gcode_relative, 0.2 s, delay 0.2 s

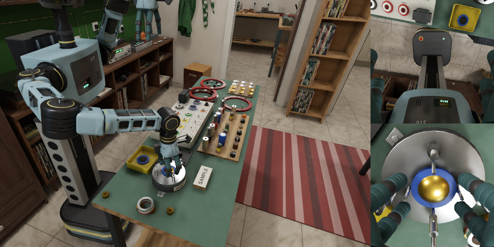R 542 -235 75, 1 0 -100, 58 -82 0, 52, tips 19 -34 131, 19 35 131, -19 34 131, -19 -34 131. L 412 0 510, 0 0 -100, 0 -100 0, 112, tips 19 66 131, 19 -66 131, -19 -66 131, -19 66 131. Base. Camera 702 -811 680, -14 82 -56, 98 19 3

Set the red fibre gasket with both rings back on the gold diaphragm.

T1 G91 G1 X-9.2 Y-32.2 Z17.2 A0.0 B-0.1 C-6.8 S52.2
T2 G91 G1 X0.1 Y0.5 Z0.0
